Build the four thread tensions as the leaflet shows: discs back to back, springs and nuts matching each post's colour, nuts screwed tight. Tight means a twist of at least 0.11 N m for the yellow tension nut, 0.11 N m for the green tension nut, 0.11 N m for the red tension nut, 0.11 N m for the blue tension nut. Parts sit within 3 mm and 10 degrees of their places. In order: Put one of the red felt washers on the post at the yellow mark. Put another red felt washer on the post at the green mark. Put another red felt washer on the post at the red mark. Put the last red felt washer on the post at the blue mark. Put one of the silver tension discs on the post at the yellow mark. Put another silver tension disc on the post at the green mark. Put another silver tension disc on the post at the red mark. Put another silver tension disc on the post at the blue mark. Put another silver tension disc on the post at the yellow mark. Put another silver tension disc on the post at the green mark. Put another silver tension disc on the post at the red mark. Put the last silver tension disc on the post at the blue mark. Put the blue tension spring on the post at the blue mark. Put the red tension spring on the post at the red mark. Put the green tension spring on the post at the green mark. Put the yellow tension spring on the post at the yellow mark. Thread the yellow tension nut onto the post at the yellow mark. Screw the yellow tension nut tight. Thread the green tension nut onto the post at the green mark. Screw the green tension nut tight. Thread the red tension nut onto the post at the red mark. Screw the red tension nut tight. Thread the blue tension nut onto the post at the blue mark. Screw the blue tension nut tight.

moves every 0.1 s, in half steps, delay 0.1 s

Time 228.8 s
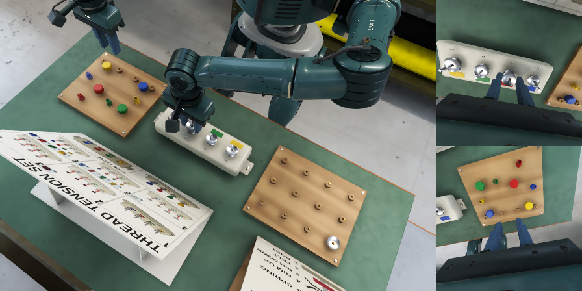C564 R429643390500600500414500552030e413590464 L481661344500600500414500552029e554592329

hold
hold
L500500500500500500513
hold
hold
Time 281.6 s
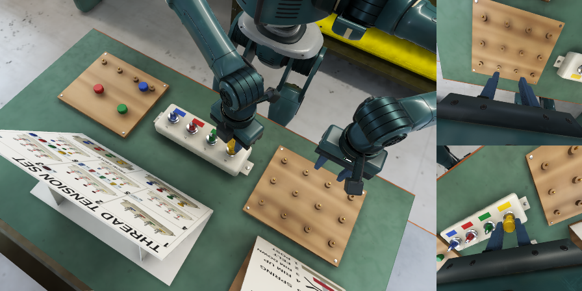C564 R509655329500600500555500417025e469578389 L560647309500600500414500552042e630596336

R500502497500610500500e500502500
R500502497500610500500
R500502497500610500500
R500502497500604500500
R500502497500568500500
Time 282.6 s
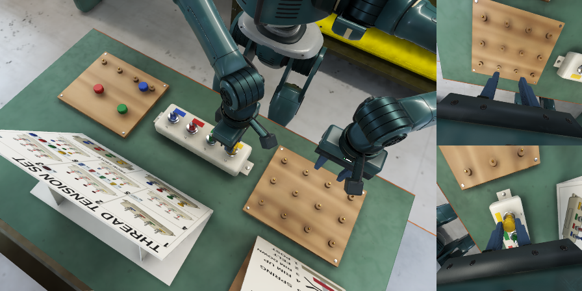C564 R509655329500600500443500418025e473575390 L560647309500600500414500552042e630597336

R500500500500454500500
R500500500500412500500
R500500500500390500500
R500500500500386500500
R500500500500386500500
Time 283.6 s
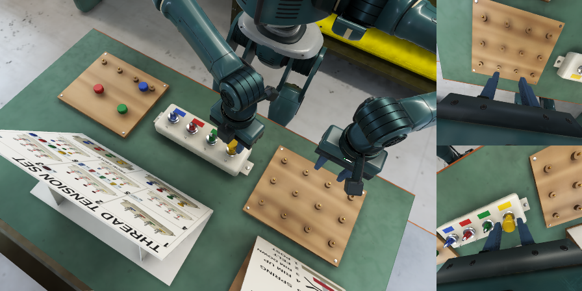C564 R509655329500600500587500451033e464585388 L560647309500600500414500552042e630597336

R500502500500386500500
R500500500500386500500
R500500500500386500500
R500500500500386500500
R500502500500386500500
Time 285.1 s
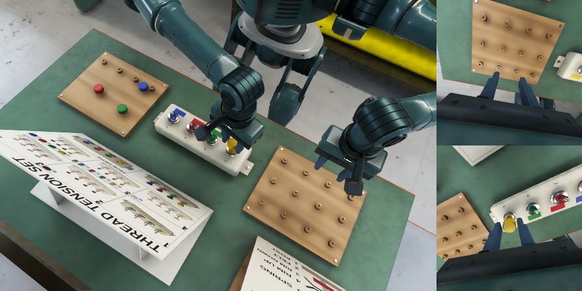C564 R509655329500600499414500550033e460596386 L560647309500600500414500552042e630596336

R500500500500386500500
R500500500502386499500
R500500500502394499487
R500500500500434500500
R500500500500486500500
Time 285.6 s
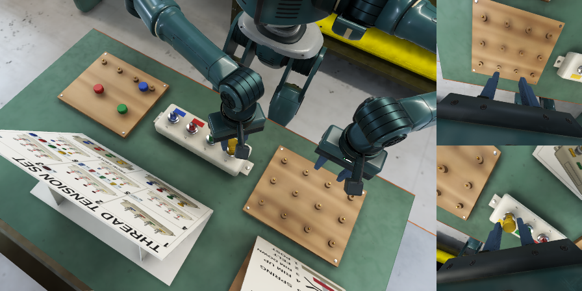C564 R509655329500600500407501462030e460599386 L560647309500600500414500552042e630596336

R500500500500546500500
R500500500500590500500
R500500500500610500494e501486502
R500500500500614500500
R500500500500614500500
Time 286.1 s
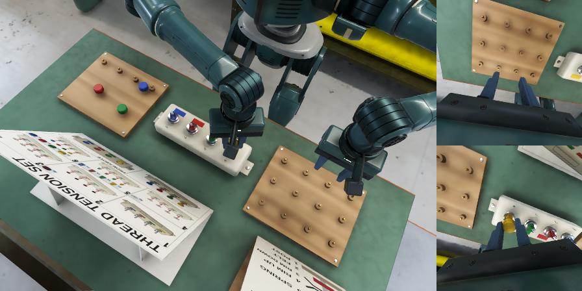C564 R509655329501600500401501515025e460597386 L560647309500600500414500552042e630596336

R500500500500614500500
R500500500501614502500
R500500500501614502500
R500500500500612500500
R500500500500614500500e506482501
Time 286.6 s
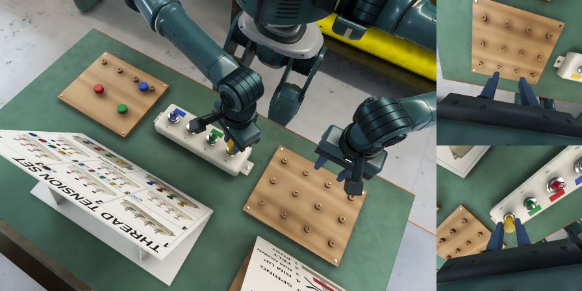C564 R509655329500600500462500593025e460595387 L560647309500600500414500552042e630596336

R500500500501614502500
R500500500501614502500
R500500500500616500500
R502500499500616500500
R502500499500614500500
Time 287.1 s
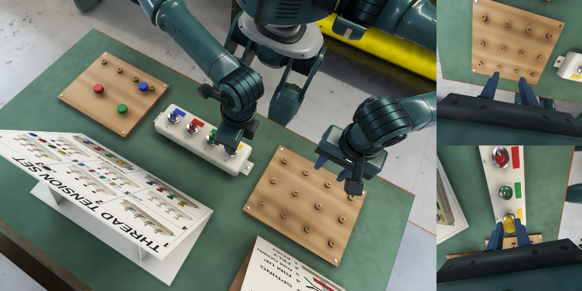C564 R509655329500600500552500585025e461591387 L560647309500600500414500552042e630596336

R502500499500612500500
R502500499500614500500e511478502
R502500499500614500500
R502500499500614500500
R502500499500614500500
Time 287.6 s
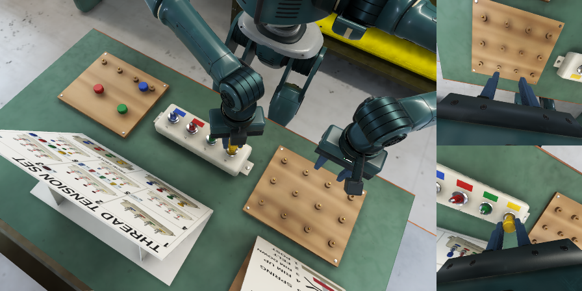C564 R509656329500600500600500499025e463587387 L560647309500600500414500552042e630596336

R502500499500612500500
R500498500500614500500
R500498500500614500500
R500498500500614500500
R500498500500614500500
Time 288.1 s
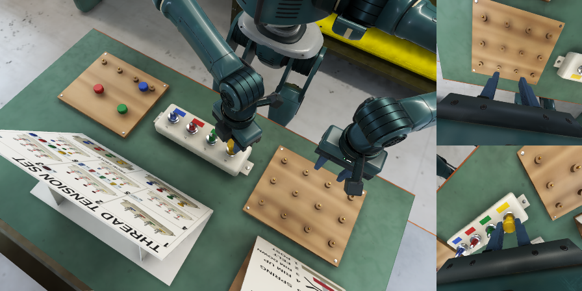C564 R509656329500600500550500414025e466582388 L560647309500600500414500552042e630596336

R500498500500614500500e524474505
R500498500500616500500
R500498500500608500500
R500498500500568500500
R500498500500526500500
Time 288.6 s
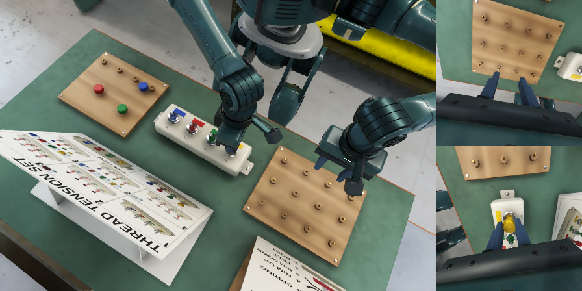C564 R509656329500600500447500415025e471576389 L560647309500600500414500552042e630597336

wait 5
R501496502
hold
hold
R501496502500496500510
R501496502500486500509
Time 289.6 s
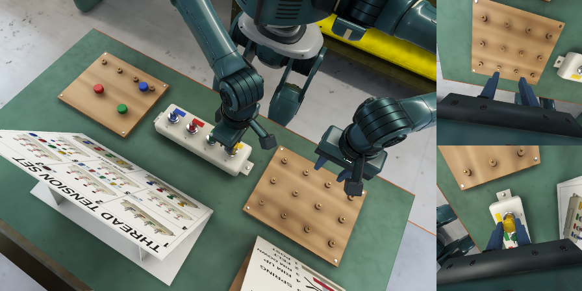C564 R509656329500600500443500418025e471576390 L560647309500600500414500552042e630597336

R500496500500450500500
R498502501501412502500
R497502500501390502500
R500502500500386500500
R500500500500386500500
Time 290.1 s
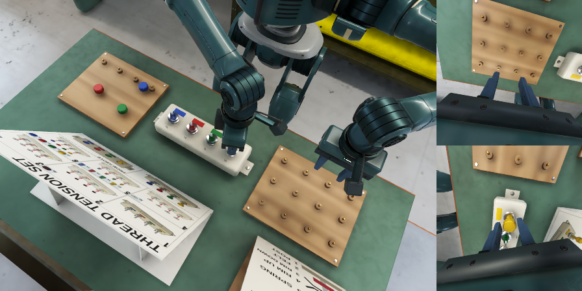C564 R509655329500600500504500400034e468580389 L560647309500600500414500552042e630597336

R500502500500384500500
R500502500500386500500
R500500500500386500500
R500500500500388500500
R500500500500386500500
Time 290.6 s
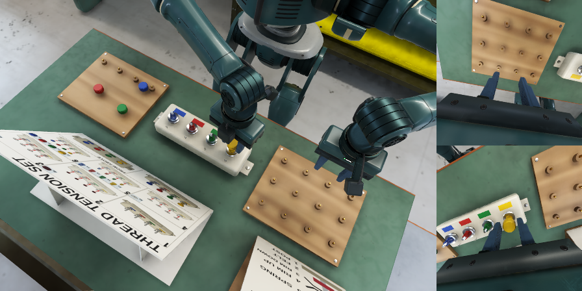C564 R509655329500600500583500444034e465584388 L560647309500600500414500552042e630597336

R500502500500386500500
R500500500500386500500
R500500500500386500500
R500500500500386500500
R500502500500386500500
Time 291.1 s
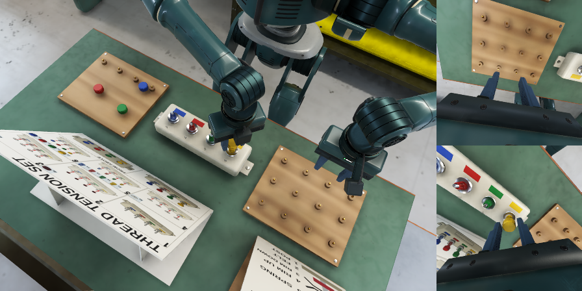C564 R509655329500600500585500552034e462590387 L560647309500600500414500552042e630597336

R500500500500386500500e496510498
R500500500500386500500
R500500500500386500500
R500502500500386500500
R500500500501386502500
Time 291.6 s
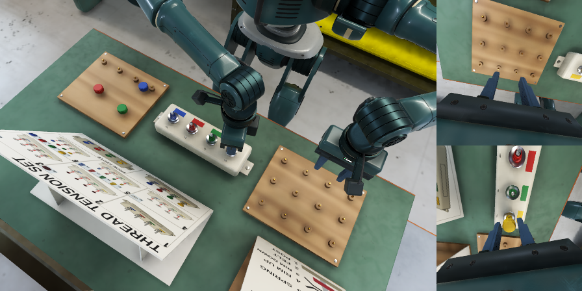C564 R509655329500600499509501600034e461593387 L560647309500600500414500552042e630596336

R500500500501386502500
R500500500502386499500
R500500500502386499500
R500500500500386500500
R501500502500386500500
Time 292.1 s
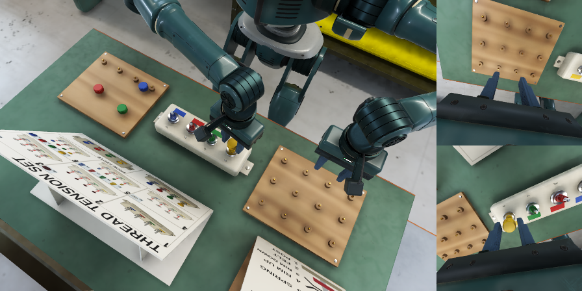C564 R509655329500600500419500558034e460597386 L560647309500600500414500552042e630596336

R500500500500388500500
R500500500500386500500
R500500500500394500486
R500500500500436500500
R500502500500488500500
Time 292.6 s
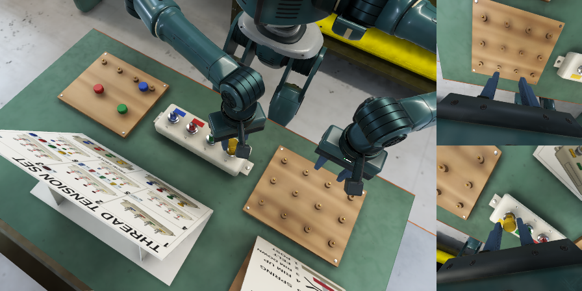C564 R509655329500600500410500456025e459599386 L560647309500600500414500552042e630596336

R500502500500546500500e501488502
R500502500500588500500
R500502500500610500494
R500502500500614500500
R500500500500614500500
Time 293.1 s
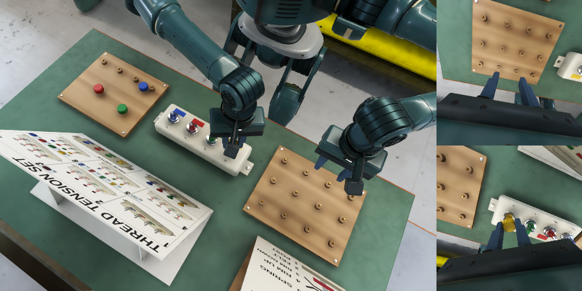C564 R509655329500600500401500515025e460597386 L560647309500600500414500552042e630597336

R500500500500614500500
R500500500500614500500
R500500500500614500500
R500500500500614500500
R500500500500614500500
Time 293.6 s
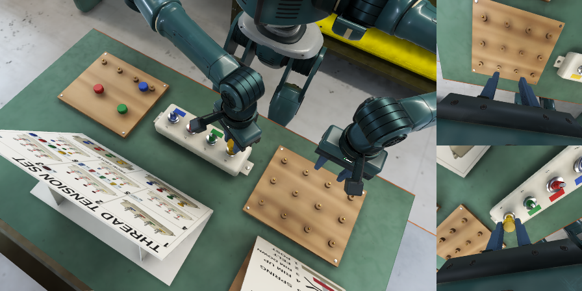C564 R509655329500600500462500593025e460595387 L560647309500600500414500552042e630597336

R500500500500612500500e506482501
R500500500500614500500
R500500500500616500500
R500500500500614500500
R500500500500614500500
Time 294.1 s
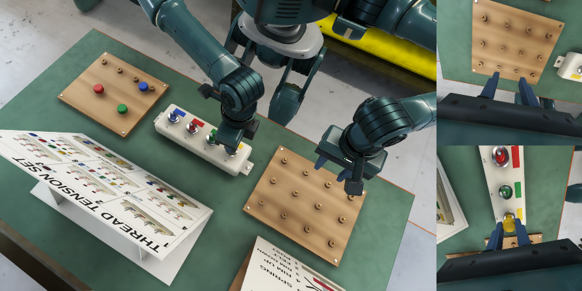C564 R509655329500600500560500580025e462591387 L560647309500600500414500552042e630596336

R501500502500614500500
R501500502500614500500
R501500502500614500500e511478502
R501500502500614500500
R501500502500614500500
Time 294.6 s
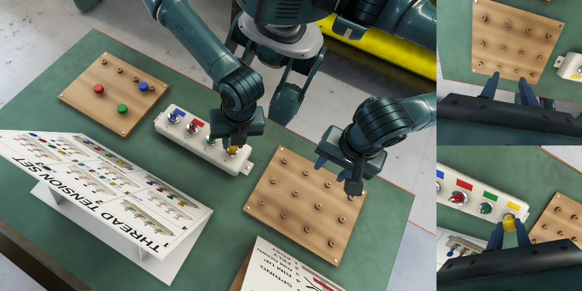C564 R509655329500600500599500489025e463586388 L560647309500600500414500552042e630596336

R501500502500614500500
R501500502500614500500
R501500502500614500500
R501500502502614499500
R503500500502614499500e519476506
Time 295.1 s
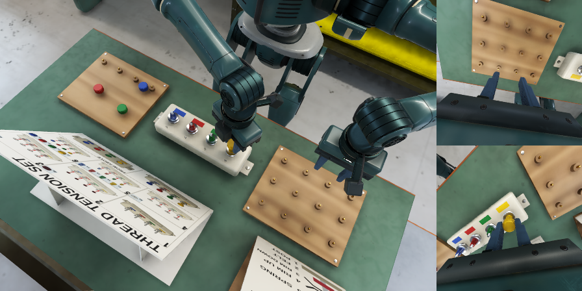C564 R508656329500600500541500409025e466582388 L560647309500600500414500552042e630596336

R503500500500614500500
R503498500500614500500
R503498500500606500500
R503498500500568500500
R503498500500526500500
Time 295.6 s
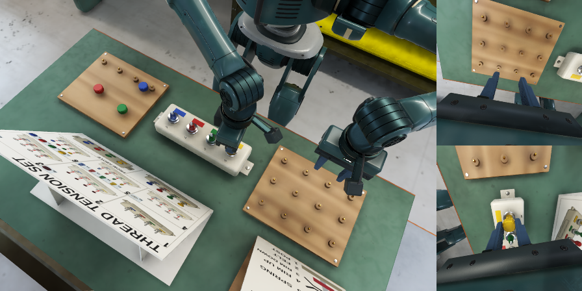C564 R508656329500600500447500415025e471576389 L560647309500600500414500552042e630596336

hold
hold
R503498500500500500510
R502498499500500500508
R500498500
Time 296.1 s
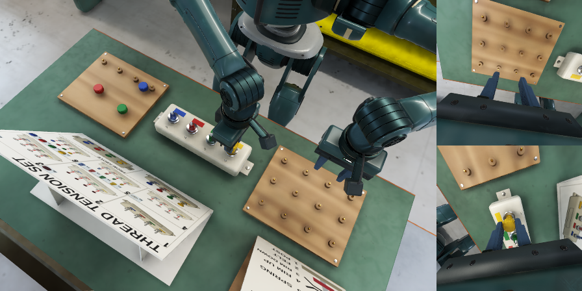C564 R509656329500600500442500418030e471576389 L560647309500600500414500552042e630596336

R497500500500498500500
R497500500500490500500
R500500500500452500500
R500500500500412500500
R500502500500392500500
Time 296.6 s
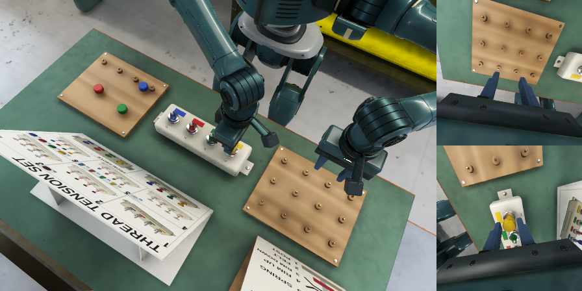C564 R509655329500600500463500407033e469578389 L560647309500600500414500552042e630596336

R500500500500388500500
R500500500500386500500
R500500500500384500500
R500502500500384500500
R498502501500386500500
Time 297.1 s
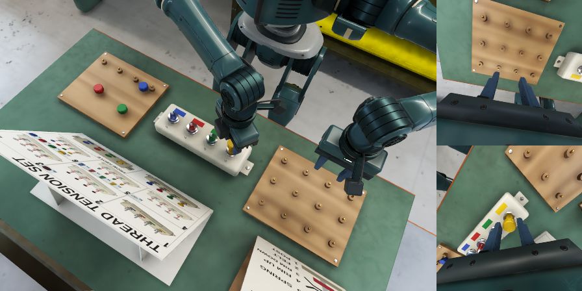C564 R509655329500600500552500415033e466583388 L560647309500600500414500552042e630596336

R500500500500386500500
R500500500500386500500
R499500498500386500500
R500502500500386500500
R500500500500386500500
